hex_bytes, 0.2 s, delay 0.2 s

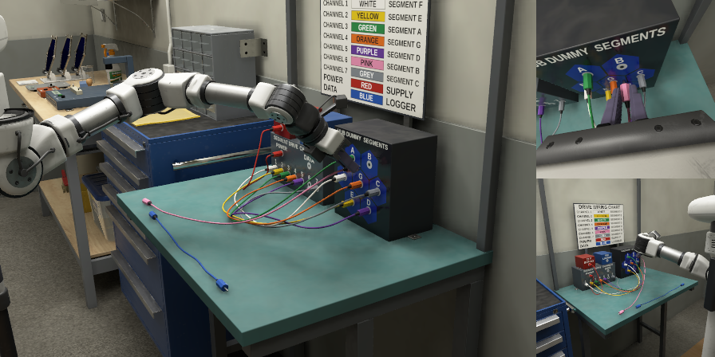R 167 392 1254, 63 70 34, 48 0 -88, 14. Base. Camera 563, -1 32 95, 100 4 0

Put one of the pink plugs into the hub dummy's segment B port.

85F80685E82981E7D7FFF800800800
